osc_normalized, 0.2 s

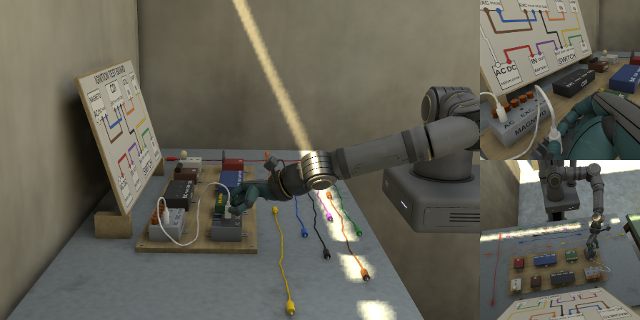R 571 192 72, 74 26 -62, 34 -94 1, 3, tips 15 27 91, 16 48 92, 5 38 53. Base. Camera 536 1273 470, 1 -97 -26, -100 -1 1

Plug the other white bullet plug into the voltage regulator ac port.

[-0.001, 0.003, -0.015, 0.000, 0.000, 0.000, 1.00, 0.000, 0.000, 0.000, 0.000, 0.000, 0.000, 0.000, 0.000, 0.000, 0.000, 0.000, 0.000]
